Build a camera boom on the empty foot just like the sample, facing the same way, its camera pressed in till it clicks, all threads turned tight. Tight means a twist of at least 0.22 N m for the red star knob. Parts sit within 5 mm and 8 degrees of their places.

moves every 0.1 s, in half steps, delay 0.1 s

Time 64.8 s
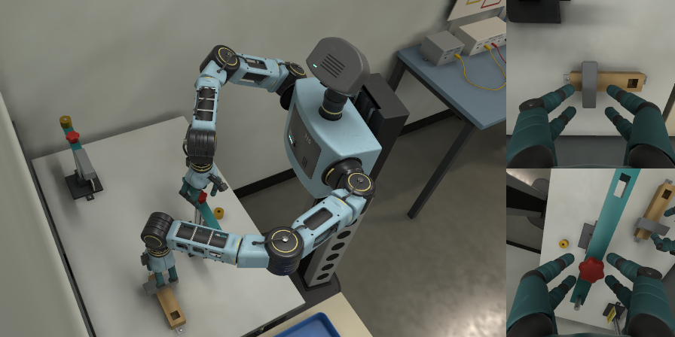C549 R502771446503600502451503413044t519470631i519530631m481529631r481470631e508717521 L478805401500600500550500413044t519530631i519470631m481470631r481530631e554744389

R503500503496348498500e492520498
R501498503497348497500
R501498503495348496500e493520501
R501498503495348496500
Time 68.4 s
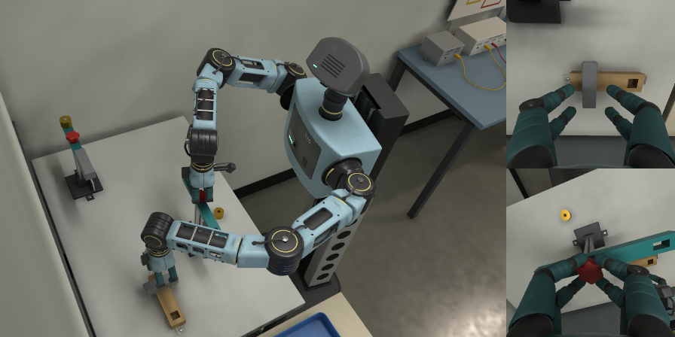C549 R501772446500600500499500400008t520488628i519512629m481514629r481486629e507718523 L478805401500600500550500413044t519530631i519470631m481470631r481530631e553744389

R501500503502652501500
R501500503500652500500e511478494
R501500503500652500500
R500500504498654499500e513476495
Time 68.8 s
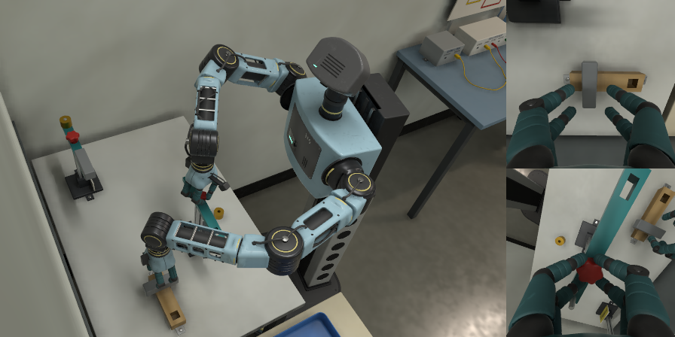C549 R501772446499600500431500428008t520488628i519512629m481514629r481486629e508715522 L478805401500600500550500413044t519530631i519470631m481470631r481530631e553744389

R501498503498654499500
R501498503498652499500
R501498503500652500500e517478492
R501500503500652500500
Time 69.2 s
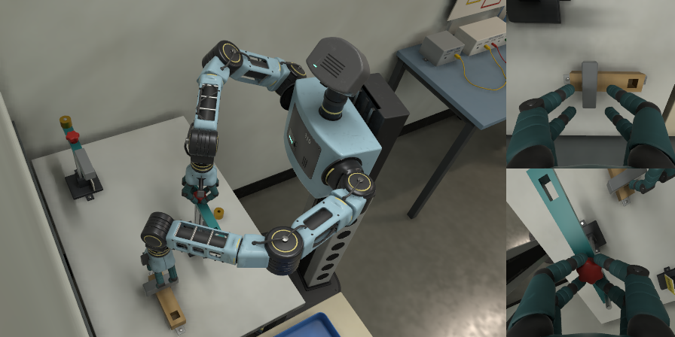C549 R501772446500600501400500506008t520488628i519512629m481514629r481486629e511711522 L478805401500600500550500413044t519530631i519470631m481470631r481530631e553744389

R503500503500652500500e521472492
R504500502497652501500
R502500501497646501500
R502498501497606501500
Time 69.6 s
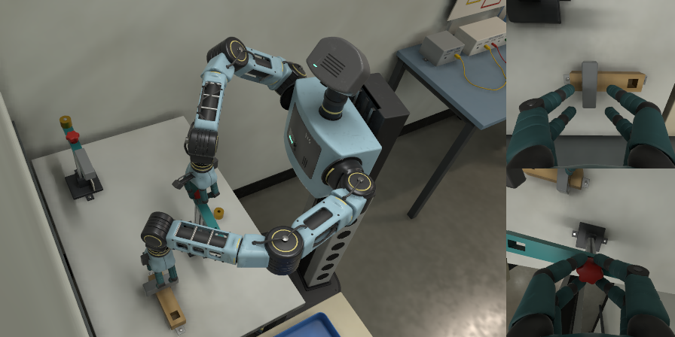C549 R501772446500600501448500585007t520488628i519512629m481514629r481486629e515706521 L478805401500600500550500413044t519530631i519470631m481470631r481530631e553744389

R502498501500560500500
hold
hold
hold
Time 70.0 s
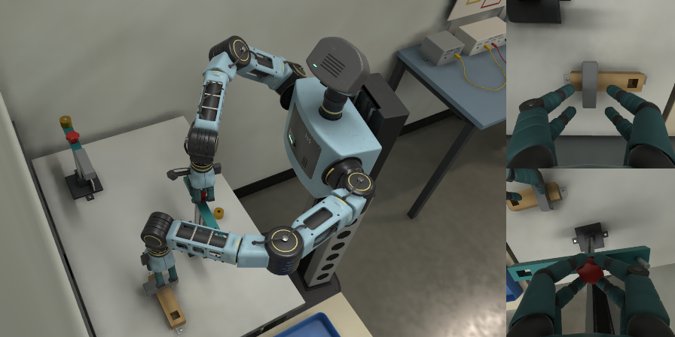C549 R501772446500600501470499595007t520488628i519512629m481514629r481487629e515705520 L478805401500600500550500413044t519530631i519470631m481470631r481530631e553744389

Rt499524486i500463473m500461473r500538473
Rt499521488i500466477m500465476r500535477
Rt499507496i500484491m500482491r500517491
R502494501t499489502i500508501m500506501r500493501
R502490501t499482503i500517502m500515502r500484502
R505480498t499482503i500520502m500517502r500483502e508492497
R515466496500498500500t499489501i500518501m500516501r500485501e513488495
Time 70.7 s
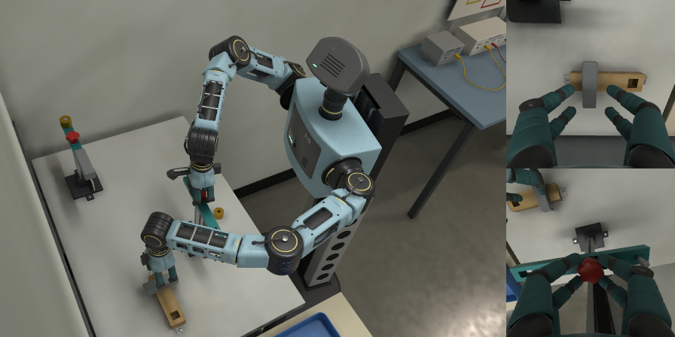C549 R501771446501600501471500596036t519473631i519525631m481525631r481475631e516704520 L478805401500600500550500413044t519530631i519470631m481470631r481530631e553744389

R539458496500484500500t499497500i500507500m500506500r500495500e519480498
R575454499500466500500t500501500i500500501m500500499
R599474519500446500500i500497500m500497500r500502500
R605508550500432500500m500498500
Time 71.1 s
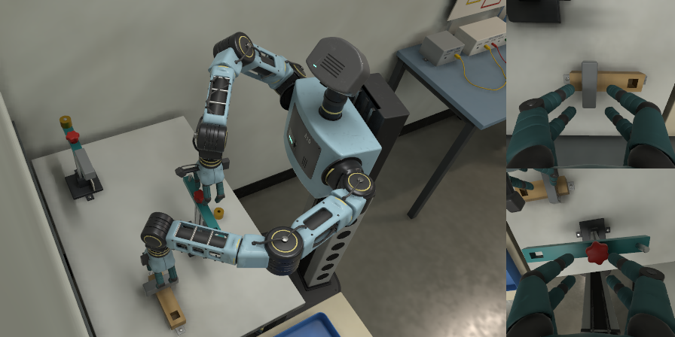C549 R511765445500600501456499590045t519470631i519531631m481531631r481469631e519700521 L478805401500600500550500413044t519530631i519470631m481470631r481530631e553744389

R587548575500420500500
R561584587500412500500e466512564
R536608585501406498500e458530553
R515624577501404498500e453546540
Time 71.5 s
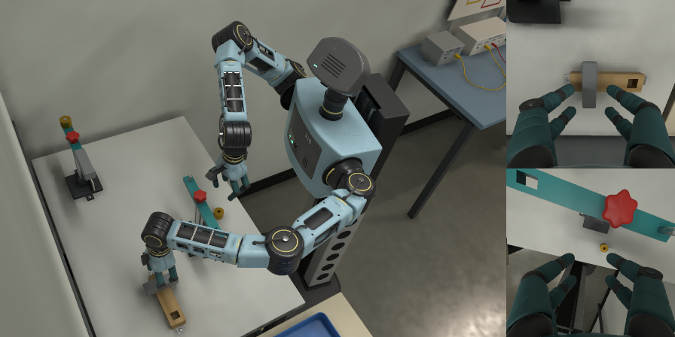C549 R521773456499600500424499565043t519470631i519530631m481530631r481470631e516699529 L478805401500600500550500413044t519530631i519470631m481470631r481530631e553744389

R501632566501406498500e452556529
R490636555501412498500e452564518
R485630546501422498500e458566510
R483618536501434498500e466562502
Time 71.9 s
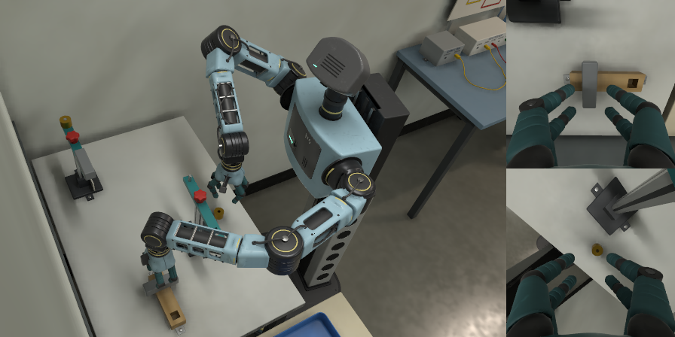C549 R521795466500600500402499519043t519470631i519530631m481530631r481471631e509707534 L478805401500600500550500413044t519530631i519470631m481470631r481530631e553744389

R482598529500450500500
R484578521500464500500
R489554515499476502500
hold
